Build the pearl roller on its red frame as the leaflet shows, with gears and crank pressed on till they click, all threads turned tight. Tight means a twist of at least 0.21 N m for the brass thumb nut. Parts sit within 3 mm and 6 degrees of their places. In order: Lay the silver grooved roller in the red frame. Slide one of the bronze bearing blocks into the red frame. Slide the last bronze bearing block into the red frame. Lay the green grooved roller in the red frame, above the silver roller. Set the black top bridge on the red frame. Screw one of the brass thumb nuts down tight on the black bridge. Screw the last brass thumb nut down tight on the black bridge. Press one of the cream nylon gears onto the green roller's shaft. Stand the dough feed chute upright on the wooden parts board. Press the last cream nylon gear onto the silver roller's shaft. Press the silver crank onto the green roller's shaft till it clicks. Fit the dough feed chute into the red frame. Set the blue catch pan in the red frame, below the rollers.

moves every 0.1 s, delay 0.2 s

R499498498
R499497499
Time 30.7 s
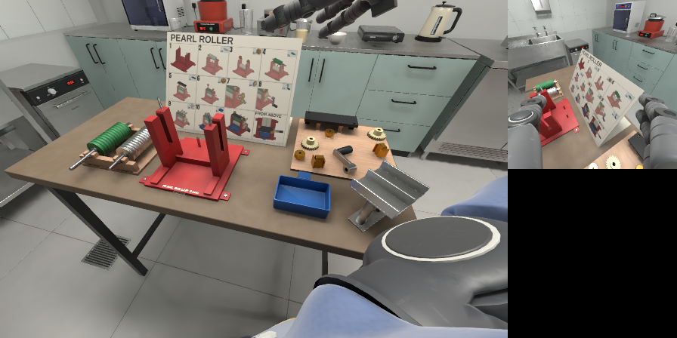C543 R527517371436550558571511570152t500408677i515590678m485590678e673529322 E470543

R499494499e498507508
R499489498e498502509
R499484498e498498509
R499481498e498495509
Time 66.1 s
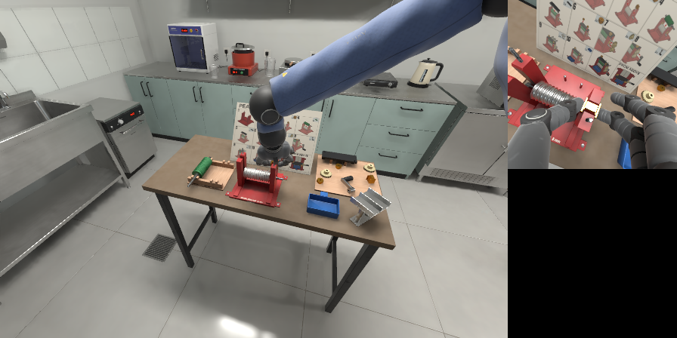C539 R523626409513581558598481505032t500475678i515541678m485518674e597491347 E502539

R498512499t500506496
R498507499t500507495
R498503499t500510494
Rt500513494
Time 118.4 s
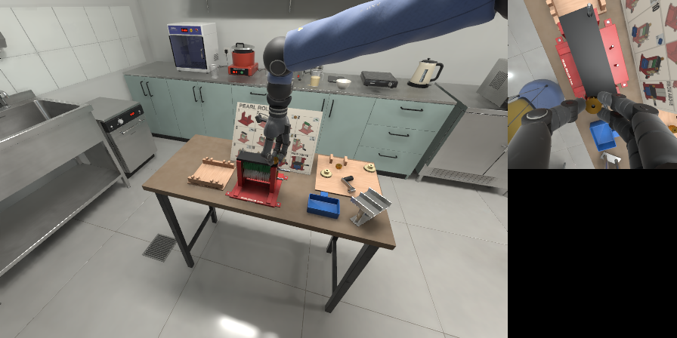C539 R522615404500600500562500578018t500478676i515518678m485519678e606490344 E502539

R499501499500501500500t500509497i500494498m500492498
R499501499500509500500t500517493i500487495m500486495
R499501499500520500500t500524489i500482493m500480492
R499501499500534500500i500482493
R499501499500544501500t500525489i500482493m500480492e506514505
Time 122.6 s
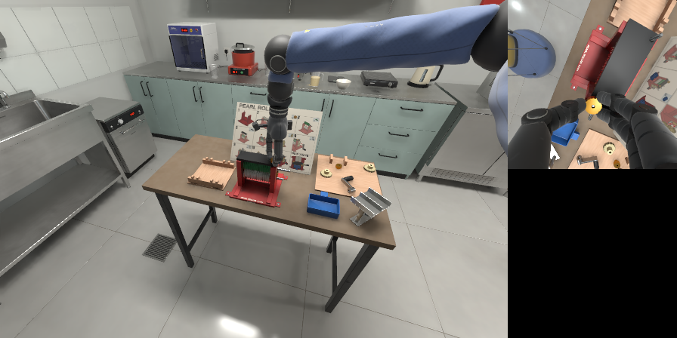C539 R522615403500600500490500600016t500478676i515517677m485518678e613508349 E502539

R499500499500492500500t500497499i500504499m500504499e500501500
R499499499500486500500t500492500i500511500m500510500
R499499499500475500500t500490500i500511500m500510500
R499498499500461500500t500495501i500508501m500507500e497492498
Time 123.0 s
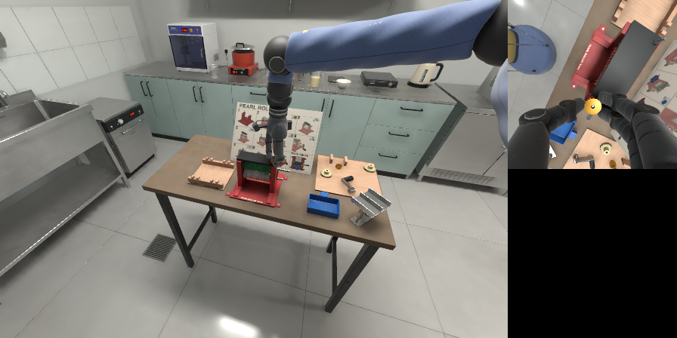C539 R522615403500600500480500598024t500475676i515520677m485522678e613506348 E502539

R499498498500454500500
R498498498500452500500e494489498
R499499499500451499500
R499499500501451500500
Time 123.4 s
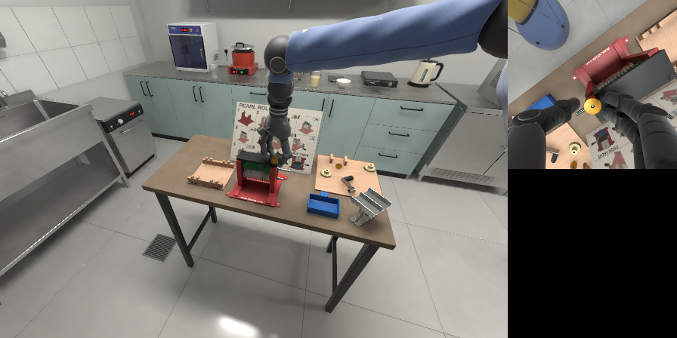C539 R522615403500600500429500570039t500468676i515530678m485530678e611501347 E502539

R500498499500452500500e496489496
R500498499500452500500
R499498499501452500500e493488497
R498499499501451499500
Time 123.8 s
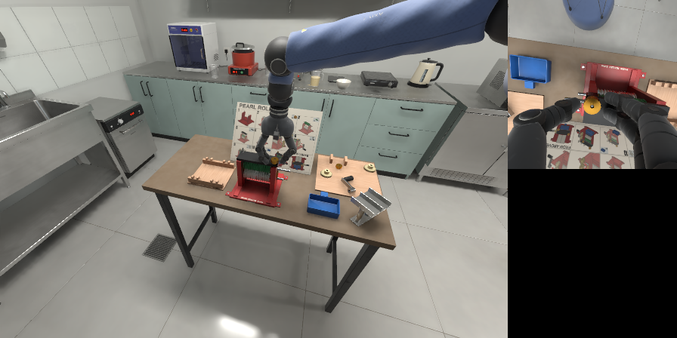C539 R522615403500600500400500503039t500468676i515530678m485530678e609496345 E502539

R498499499500451499500e491488497
R499498500500452500500
R499498500500452500500e493488496
R499498499500451500500
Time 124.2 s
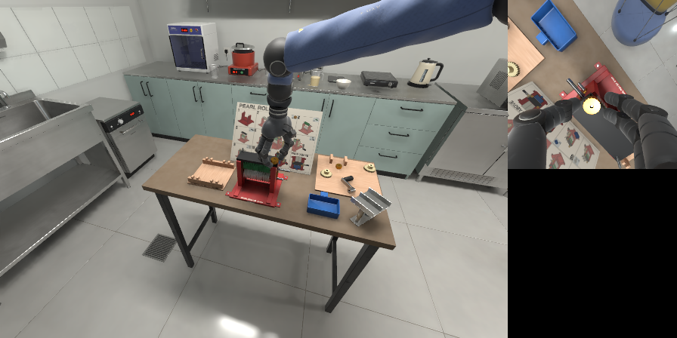C539 R522615404500600500425500434039t500468676i515530678m485530678e606490343 E502539

R498498499501452500500e490487496
R498499499501452500500
R499498499500452500500
R499499499500451499500e488487496
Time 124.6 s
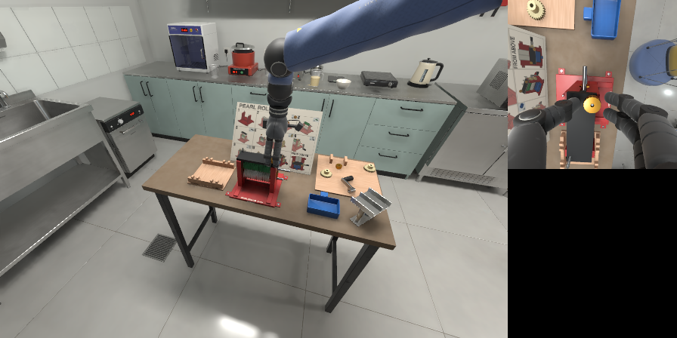C539 R522615404500600500490500401039t500468676i515530678m485530678e601483341 E502539

R499498499501451500500
R498498498501452500500e487486494
R499498498500452500500
R499498498500451499500
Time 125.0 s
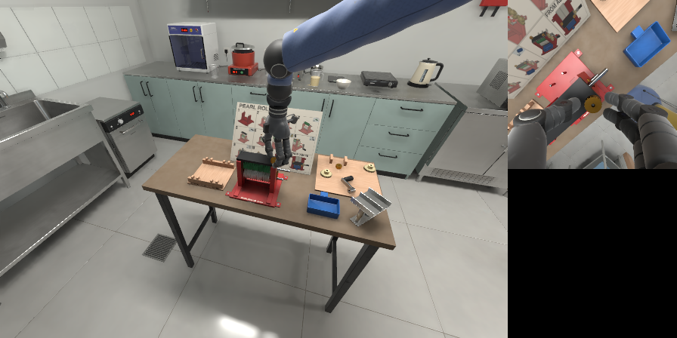C539 R522615404500600500560500420039t500468676i515530678m485530678e596476338 E502539

R499499499501450500500e485487495
R499499499500450500500
R499498499500450500500
R499498499500450500500
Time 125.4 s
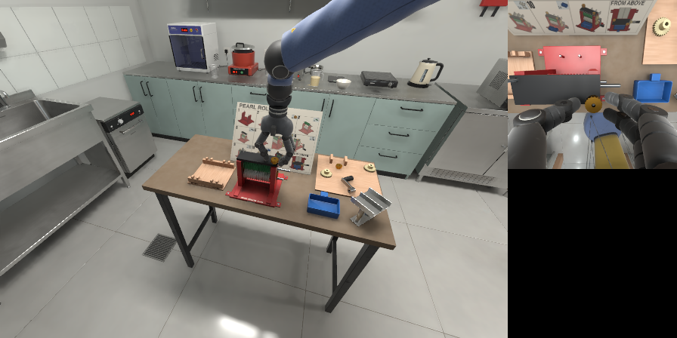C539 R522615403500600500599500484039t500468676i515530678m485530678e589469335 E502539

R499498498501450500500e480487493
R499498498501449500500
R499498498500457500500
R499499499500477500500
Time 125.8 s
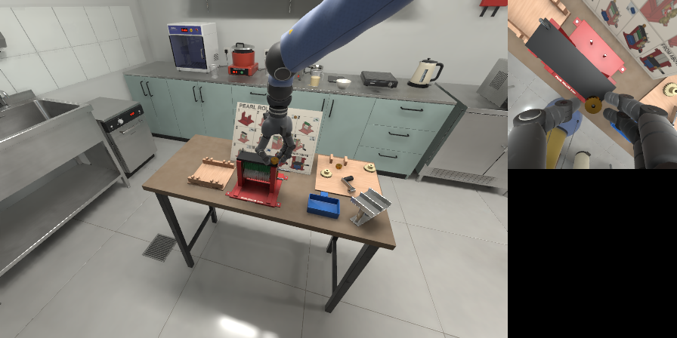C539 R522615403500600500582500557039t500468676i515530678m485530678e581462331 E502539

hold
hold
hold
R499498499t500506500i500493500m500494500
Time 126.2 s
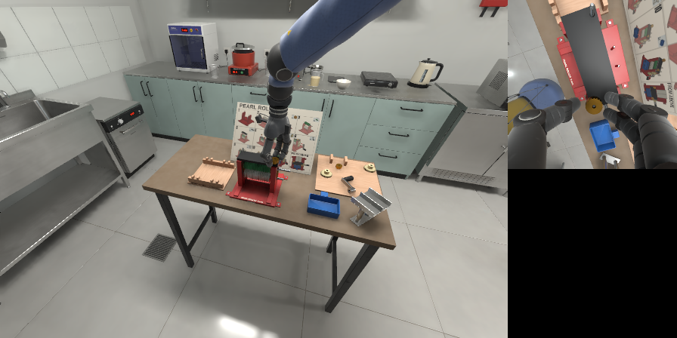C539 R522615403500600500561500579039t500468676i515530678m485530678e579461330 E502539

Rt500512500i500488500m500489500
Rt500512500i500488500m500489500
Rt500502500i500498500m500499500
Rt500508496i500494497m500494498
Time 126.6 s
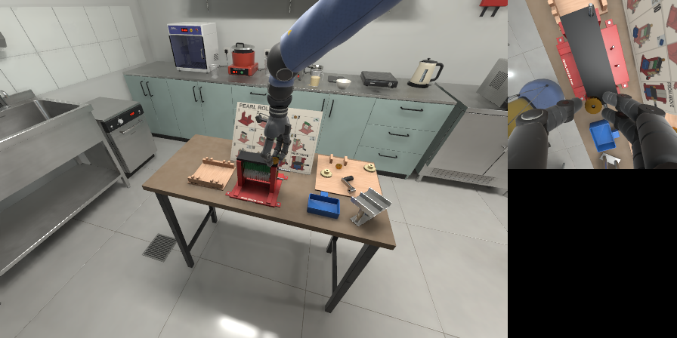C539 R522615404500600500561500579024t500476677i515522678m485523678e579461330 E502539

Rt500519491i500487494m500486494
Rt500527487i500480492m500480492
Ri500482493
R499498499500503499500i500482493m500481493
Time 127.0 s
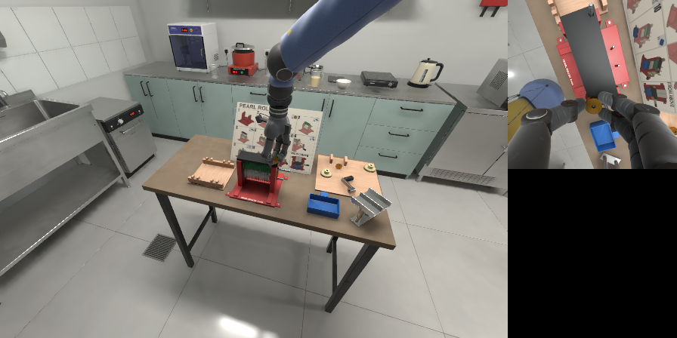C539 R522615403500600500561500579017t500479675i515518677m485520677e579461330 E502539

R499498500500511500500e510509507
R500497500500519500500t500524489i500483493m500482493
R500497500500526500500t500519492i500487495m500486495
R500497500500533500500t500522491i500485495m500485495
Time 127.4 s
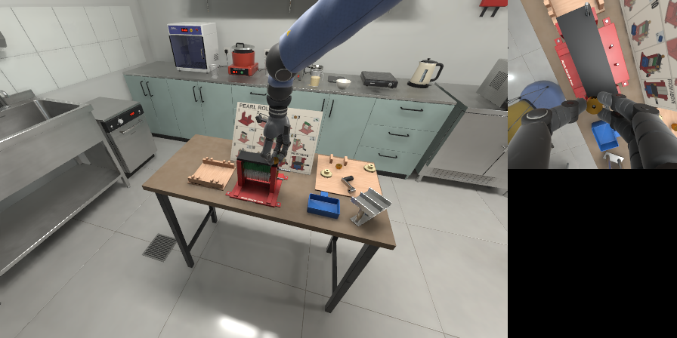C539 R522615403500600500570500571016t500480675i515517677m485520677e583464332 E502539

R500497500500542500500t500524489i500483493m500483493
R500498500500549500500t500526488i500482493m500482493
R500498500500552500500e516518510
R500498499500552500500m500482493
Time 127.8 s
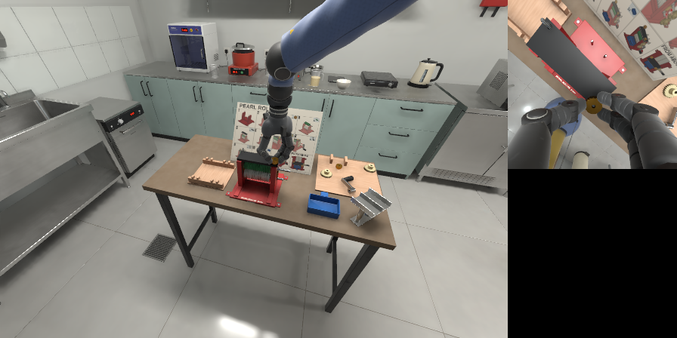C539 R522615404500600500597500524016t500479676i515517677m485519677e590469335 E502539

R500498499500551500500
R500498499500550500500e513518509
R500498499500550500500
R499498498500549500500
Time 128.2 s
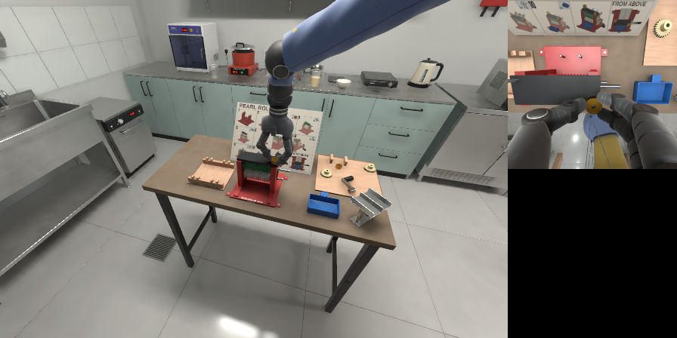C539 R522615404500600500586500449016t500479676i515517677m485519677e597476338 E502539

R499498498500549500500e510517508
R499498498500549500500
R499498498500549500500e509517507
R499498498500549500500
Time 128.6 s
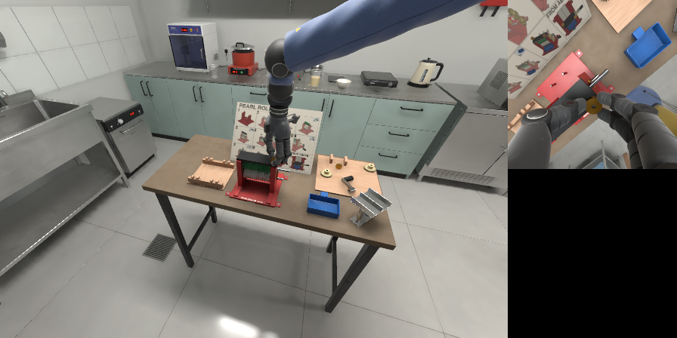C539 R522615404500600500527500404016t500479676i515517677m485519677e602483341 E502539

R498498498500549500500e509517507
R498498498500549501500
R498498498500549501500e509516506
R498498499500548500500
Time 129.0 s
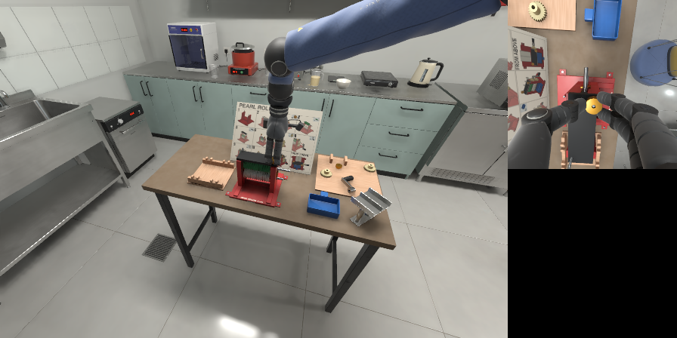C539 R522615404500600500454500411016t500479676i515517677m485519677e606490343 E502539

R497498499500549500500
R497498499500549500500e505515506
R497498499500549500500
R497498499500548500500e505514505
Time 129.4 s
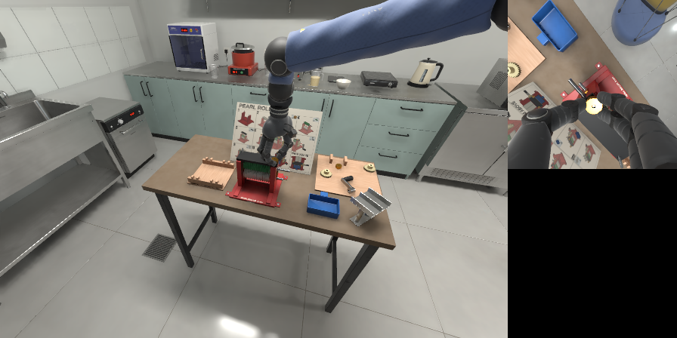C539 R522615404500600500406500466016t500479676i515517677m485519677e609496345 E502539

R497498500500548501500
R497498500500548501500e505514504
R498498500500547500500
R497498500500546500500
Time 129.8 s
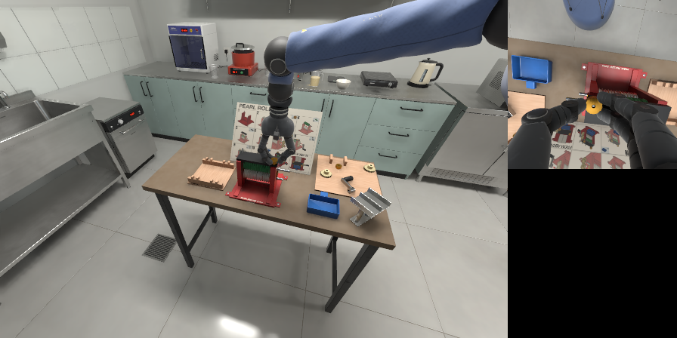C539 R522615403500600500408500539016t500479676i515517677m485519677e612502347 E502539

R497498501500546500500e503512504
R498498501500546500500
R498498501500545500500e501511504
R498498501501529500500
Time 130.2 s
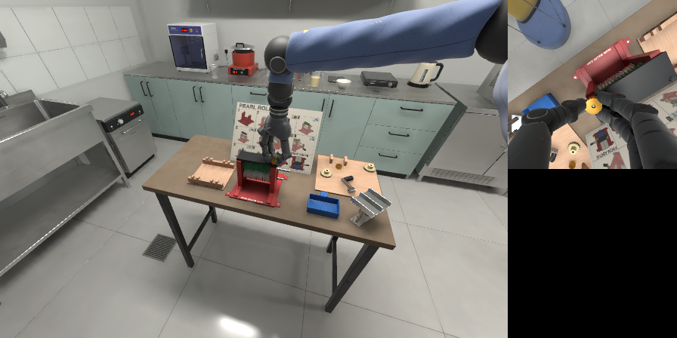C539 R522615403500600500456500590016t500479676i515517677m485519677e613507349 E502539

R499498501501511500500
hold
hold
Rt500521491i500486495m500485495e498496499
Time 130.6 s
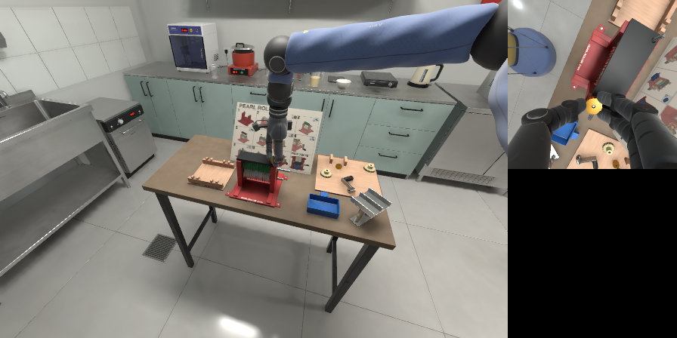C539 R522615403500600500490500599016t500479676i515517677m485519677e613509349 E502539

R499498501500498500500t500508497i500495498m500494498
R499498501500496500500t500499500i500501500m500501500e498494499
R499498501501494500500t500498500i500502500m500502500
R499498500501489500500t500498500i500503500m500503500
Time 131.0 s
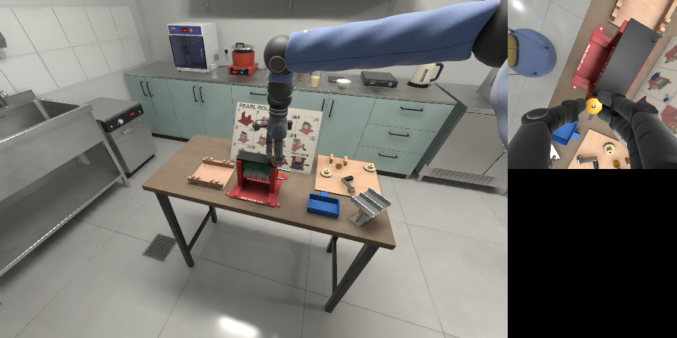C539 R522615403500600500488500599018t500478676i515517677m485519677e613506349 E502539

R499499499500482500500t500498499i500504500m500504500
R499499499500469500500t500493500i500510501m500508501
R499499499500457499500t500492500e495489497
R499498499500452499500t500495501i500507501m500506501
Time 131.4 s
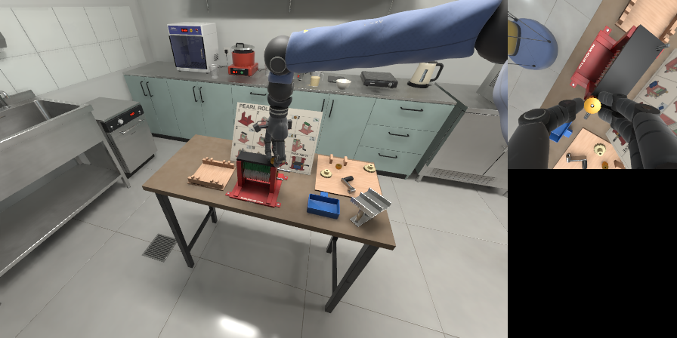C539 R522615404500600500467500594025t500474676i515521677m485523677e612505348 E502539

R499497499501452500500t500499500i500504500m500503500
R499498499500452500500e497489496
R500499499500451500500t500501500m500501500
R498499499500451500500e493488497
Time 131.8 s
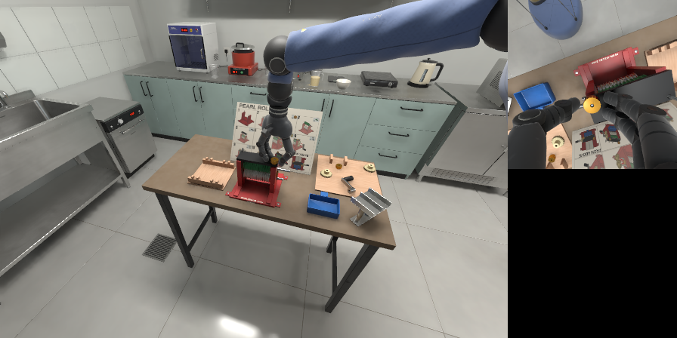C539 R522615404500600500412500548039t500468676i515529678m485529678e610498346 E502539

R499499499501451499500
R499498499501452499500
R498498499500452500500e494488496
R499498499500452500500
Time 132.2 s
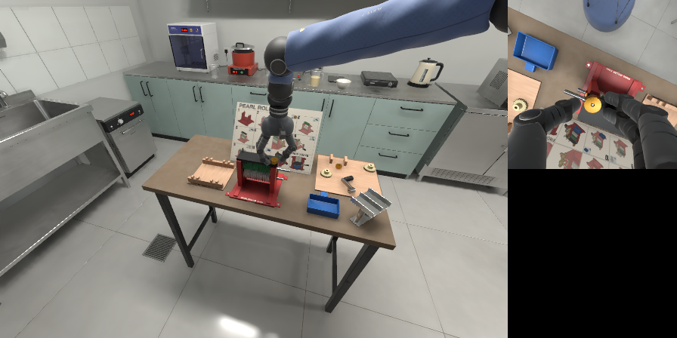C539 R522615404500600500403500476038t500469676i515530678m485530678e607493344 E502539

R499498499500452500500e491487496
R499498499500451500500
R499498499501451500500
R499499499501451499500e489487496
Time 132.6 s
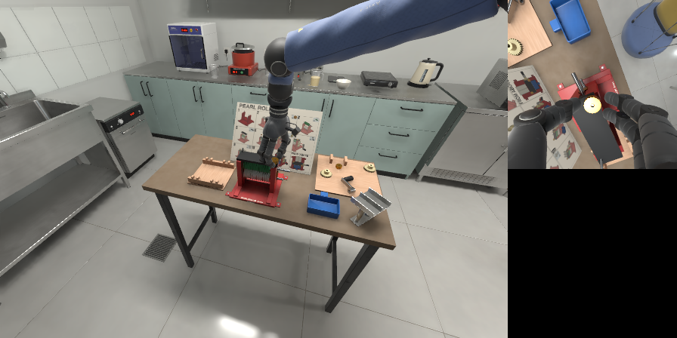C539 R522615404500600500445500417038t500469676i515530678m485530678e604486342 E502539

R498498499500452499500
R498498499500452500500e488487496
R499499500500452500500
R499499499500452500500
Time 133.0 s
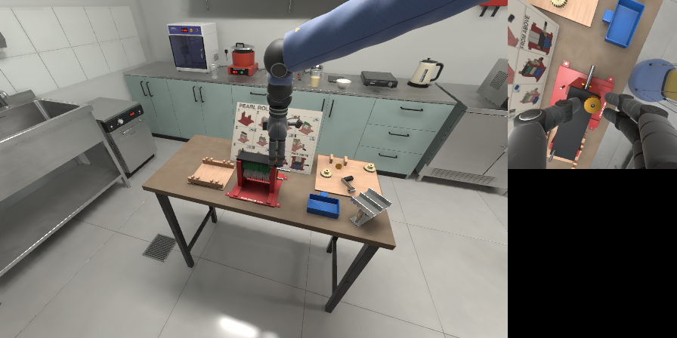C539 R522615404500600500516500401038t500469676i515530678m485530678e599479339 E502539

R498498499501451500500e487487494
R499498498501450500500
R499498498500450500500e484486494
R499499498500449500500
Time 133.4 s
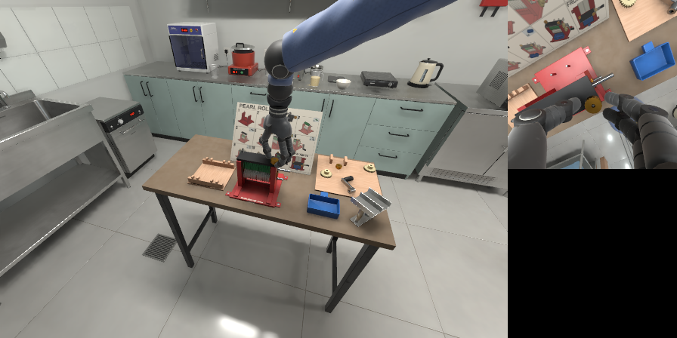C539 R522615404500600500579500439038t500469676i515530678m485530678e593472336 E502539

R499498499501449500500
R499498499500449500500
R499498499500450500500e479487494
R499499499500451500500
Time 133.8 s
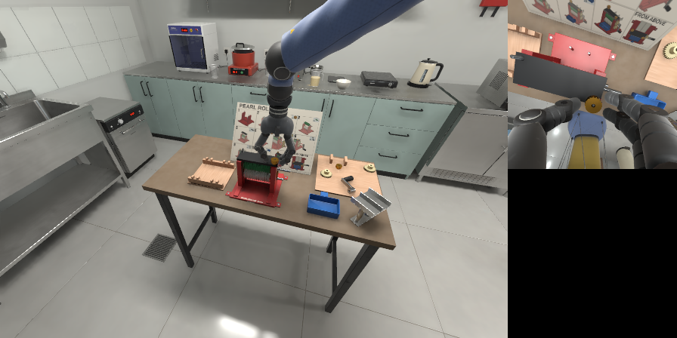C539 R522615404500600500599500513038t500469676i515530678m485530678e586466333 E502539

R499498498501453500500
R499498498501466500500e493498499
R499498499500485500500
R500499500500497500500
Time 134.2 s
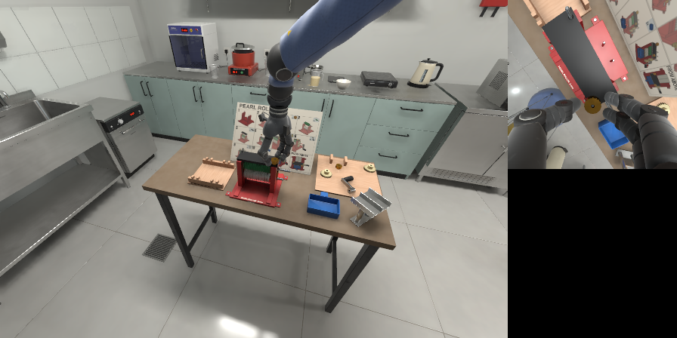C539 R522615404500600500566500575038t500469676i515530678m485530678e579461330 E502539

hold
hold
R498498498
R498498498
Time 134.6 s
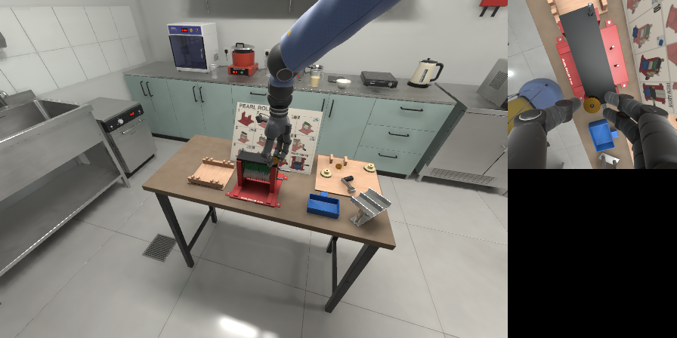C539 R522615404500600500561500579038t500469676i515530678m485530678e579461330 E502539

R498498498
R498499498
hold
hold
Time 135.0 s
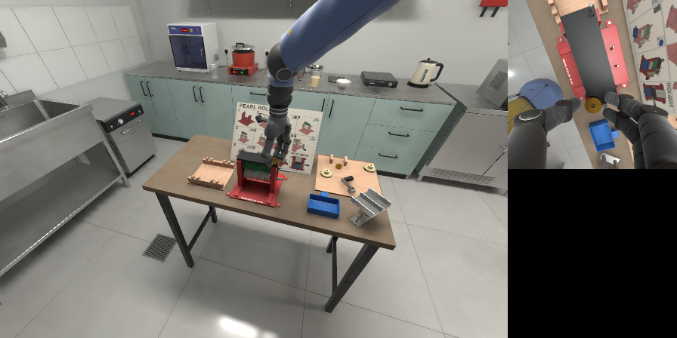C539 R522615404500600500561500579038t500469676i515530678m485530678e579461330 E502539

Rm500499500
Rt500509500i500491500m500491500
Rt500512500i500489500m500488500
Rt500511500i500488500m500489500
Rt500504499i500497499m500496499
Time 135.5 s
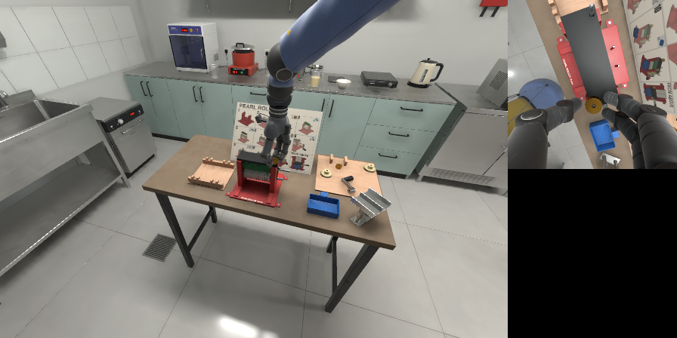C539 R522615403500600500561500579025t500476677i515524678m485523678e579461330 E502539

Rt500512495i500492497m500490496
Rt500521490i500486494m500483493
R499498499500506500500t500517493i500489496m500486495e508509506
R499498499500514500500t500517493m500486495
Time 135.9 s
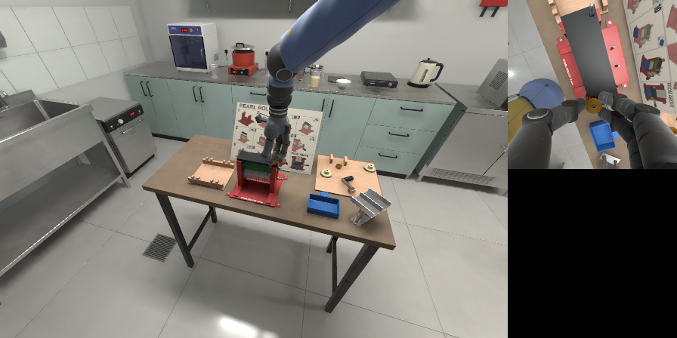C539 R522615403500600500561500579017t500480676i515518677m485520678e579461330 E502539

R499498499500522500500i500490496m500485494
R499499499500528500500
R499499499500535500500
R499499499500544500500t500520491i500488495m500483493
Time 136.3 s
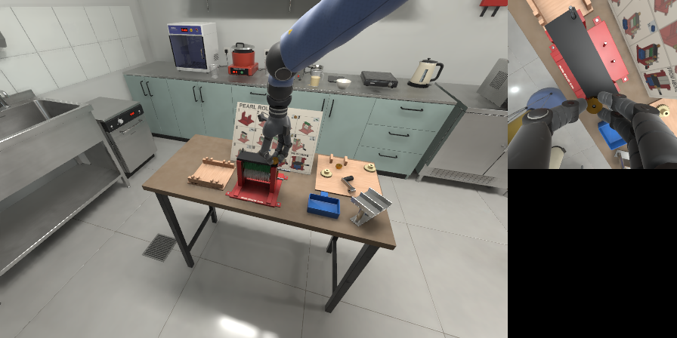C539 R522615403500600500582500557016t500480676i515518677m485520678e584465332 E502539

R499499499500549500500t500522489i500486494m500481492
R499498498500550500500t500525488i500484494m500479492
R499498498500549500500e514517509
R499498497499549500500
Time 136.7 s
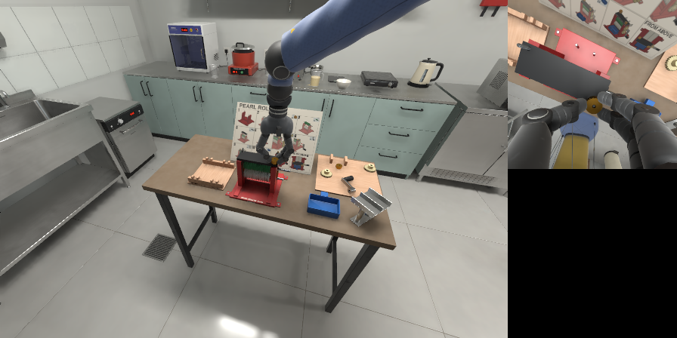C539 R522615404500600501599500489016t500480675i515518676m485519677e592471336 E502539

R499499497499548500500
R499499497500549500500e513517509
R499499496500549500500
R498499496500549500500e511517508
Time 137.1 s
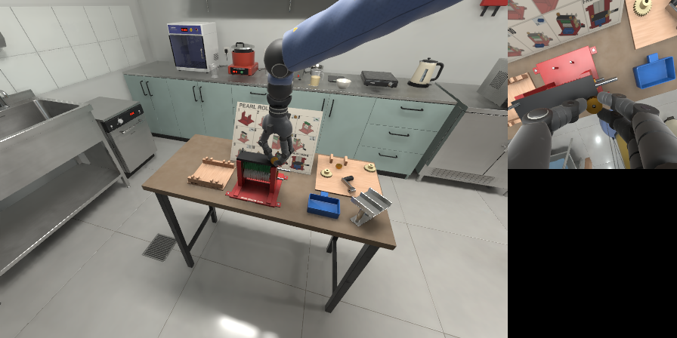C539 R522615404500600500565500424016t500480675i515517677m485519677e598478339 E502539

R498499496500548500500e510517507
R498499496500548500500e510518507
R497499497500549501500e510519508
R497499497500549501500
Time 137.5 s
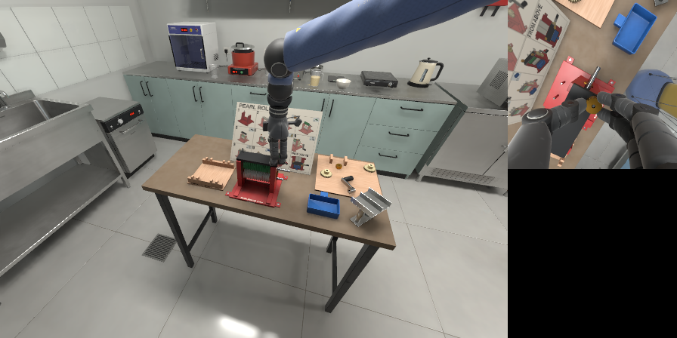C539 R522615404500600501496501400015t500479676i515517676m485519677e603485341 E502539

R497499497499549500500
R497499497499549500500e506516507
R496499497500549500500
R496499497500548500500e506516506
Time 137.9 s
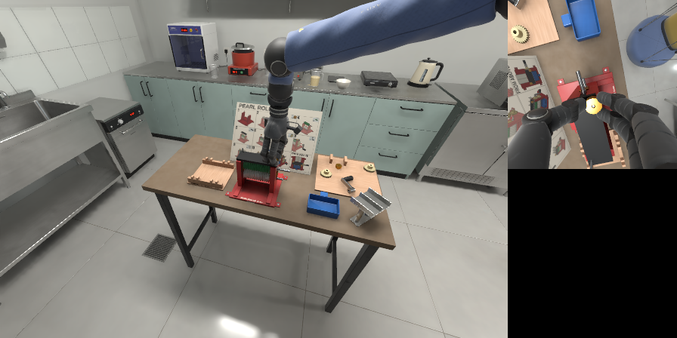C539 R522615403500600500429500430015t500480676i515517676m485519677e607492344 E502539

R496499498500548501500e506516505
R496499498500549501500e505516506
R496499498500549500500e504516506
R496499499500547500500e504514505
